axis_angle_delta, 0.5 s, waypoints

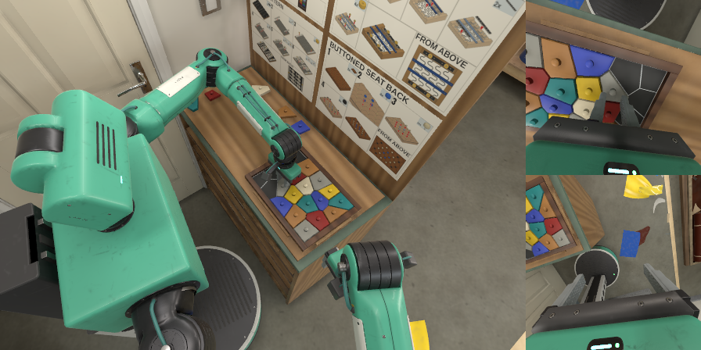R 403 -288 297, 0 0 -100, 0 -100 0, 110. L 485 114 76, 0 0 -100, -23 97 0, 27. Base. Camera 215 -320 965, 21 47 -86, 90 -44 -2

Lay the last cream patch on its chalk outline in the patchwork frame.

right position: 0.0 0.1 0.0
left position: 3.1 10.1 1.7; rotation: -0.03 0.06 1.00 34.0
base: 0.0 0.0 0.0
